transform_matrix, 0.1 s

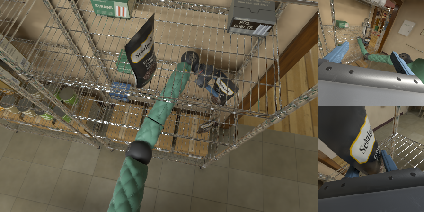R 457 -1044 504, -89 -24 -38, -26 97 0, 53. L 554 94 1043, -8 -99 -7, -100 8 2, 110. Camera 235 -543 1382, 34 -22 -92, -57 -82 -2
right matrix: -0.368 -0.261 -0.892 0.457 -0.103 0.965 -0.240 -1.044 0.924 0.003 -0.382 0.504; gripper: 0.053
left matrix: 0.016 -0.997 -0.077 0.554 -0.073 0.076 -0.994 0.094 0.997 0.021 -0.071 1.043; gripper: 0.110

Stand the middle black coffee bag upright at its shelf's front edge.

right matrix: -0.368 -0.262 -0.892 0.458 -0.103 0.965 -0.240 -1.044 0.924 0.004 -0.382 0.503; gripper: 0.028
left matrix: 0.016 -0.997 -0.078 0.554 -0.073 0.077 -0.994 0.095 0.997 0.022 -0.072 1.043
